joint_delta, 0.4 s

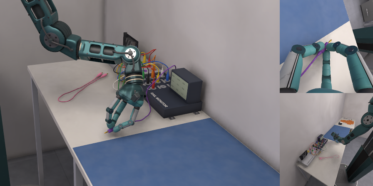R joints 58 19 68 -40 -73 -166, 165 -390 37, -61 9 -79, -14 97 22, 8, tips 0 -14 152, 8 4 150, -12 7 152. Torso joints 779. Base. Camera -589 -1072 677, 71 54 -45, 63 -77 6

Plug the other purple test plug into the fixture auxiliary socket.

R526441658534483589496t500503499i500500500m503498498 B500500500
